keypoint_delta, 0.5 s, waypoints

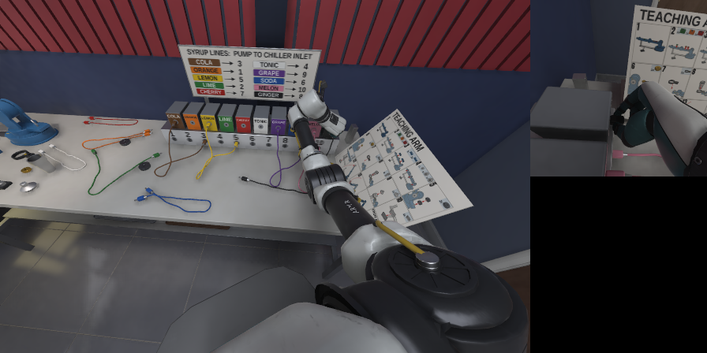R 301 463 660, 17 87 47, 94 0 -35, 0, tips 10 37 122, 16 60 126, 7 45 62, -10 43 55, -22 42 51. Base. Head -25 48. Camera 600, 1 76 65, 100 -1 0

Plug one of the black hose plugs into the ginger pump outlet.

R496501509504500501503500500t508528486i508463479r500500500l501500500 B500500500
